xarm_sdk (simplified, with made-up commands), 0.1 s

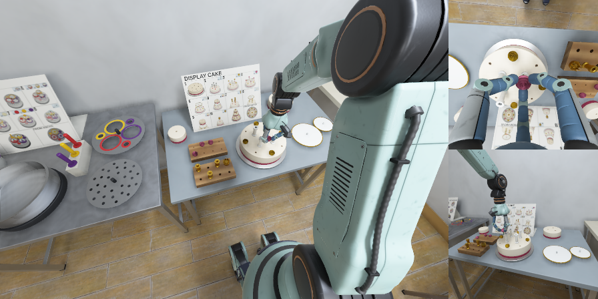R 428 -114 184, 0 1 -100, 45 89 0, 20, tips 0 -18 146, 16 9 146, -15 9 146. Base. Camera 43 191 746, 55 -15 -82, -27 -96 0
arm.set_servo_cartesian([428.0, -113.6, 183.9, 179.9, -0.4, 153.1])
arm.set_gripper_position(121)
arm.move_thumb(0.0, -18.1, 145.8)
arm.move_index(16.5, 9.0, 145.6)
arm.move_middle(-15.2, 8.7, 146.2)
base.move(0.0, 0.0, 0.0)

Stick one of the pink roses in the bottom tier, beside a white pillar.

arm.set_servo_cartesian([425.6, -164.2, 180.7, 180.2, -0.4, 153.0])
arm.set_gripper_position(32)
arm.move_thumb(0.0, -8.2, 141.9)
arm.move_index(5.7, 2.2, 140.1)
arm.move_middle(-3.3, 2.1, 139.7)
